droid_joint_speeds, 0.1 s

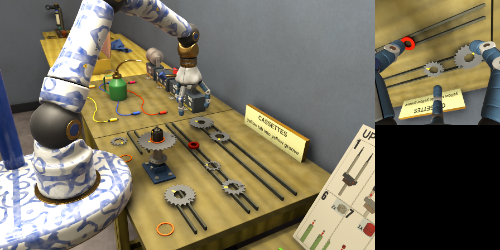R joints -38 32 -17 90 10 57 -21, 519 216 143, 3 0 -100, 78 62 2, 110, tips 0 -63 147, 55 31 146, -55 32 147. Torso joints 580. Base. Camera 33 -703 603, 41 79 -46, 89 -46 2

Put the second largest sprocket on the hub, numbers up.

[0.18, 0.73, 0.21, -0.98, 0.01, 0.30, -0.33, 0.22, 0.000, 0.000, 0.000, 0.000, 0.000, 0.000, 0.000, 0.000, 0.000, 0.000, 0.000, 0.000, 0.00]
